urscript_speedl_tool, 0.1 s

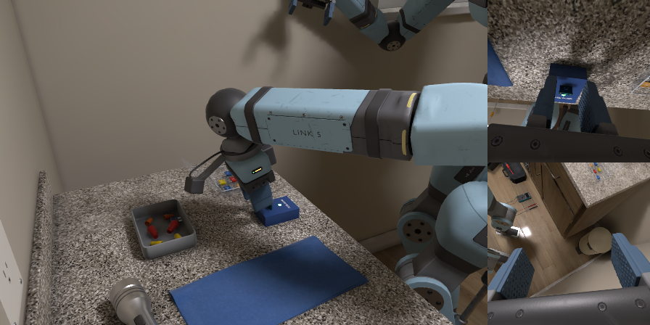R 183 91 1140, -20 68 -71, -95 -32 -4, 94. L 13 353 595, 23 96 15, -39 -5 92, 30. Camera 407, -1 43 90, 100 3 0

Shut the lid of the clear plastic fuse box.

speedl(in_tool([0.000, 0.000, 0.000, 0.00, 0.00, 0.00]), a=5) # right
rq_move(0) # right
speedl(in_tool([-0.011, 0.059, -0.196, 0.02, 0.11, 0.07]), a=5) # left
rq_move(136) # left
